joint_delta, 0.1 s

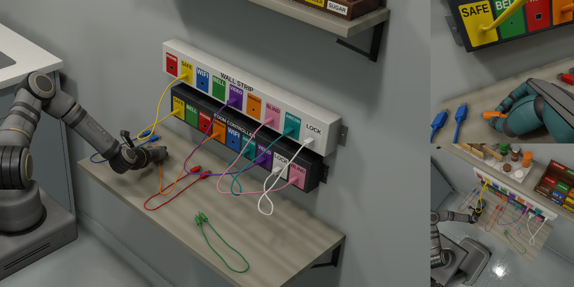R joints -48 70 -49 113 -9 -58 121, 589 80 13, 51 69 -51, 81 -59 0, 1, tips 13 30 104, 13 50 105, 6 37 55. Torso joints 573. Base. Camera -462 -1205 1139, 60 58 -55, 71 -70 3

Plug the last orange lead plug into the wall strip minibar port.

R484470475586492458502499t500505499i501494498m500501498 B500500500
